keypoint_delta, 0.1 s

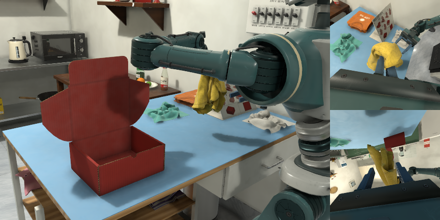R 335 393 1308, -90 20 -38, 39 1 -92, 60. L 188 263 1239, 40 65 65, 85 1 -53, 7. Base. Camera 570, 1 33 94, 100 -3 0

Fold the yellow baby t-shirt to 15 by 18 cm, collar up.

R492515504500498488507498491 L488498507515500485527500485 B500500500
